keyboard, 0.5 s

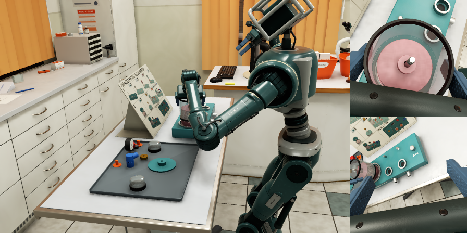R 332 326 1811, -74 67 -4, 31 39 87, 110. L 52 504 1502, 3 75 66, 100 0 -4, 105. Base. Camera 659, -1 35 93, 100 4 0

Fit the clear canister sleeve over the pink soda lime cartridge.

L> f13 x10
